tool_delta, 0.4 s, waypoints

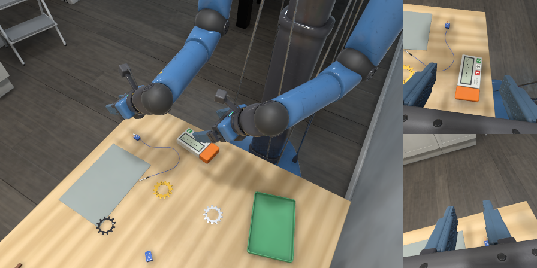R -243 647 604, -64 60 49, 61 0 79, 40. L 29 645 523, -56 68 47, 64 0 77, 94. Base. Camera 820, 1 79 61, 100 -1 0

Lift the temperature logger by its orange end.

R500500500 L394514611500500500492 B500500500
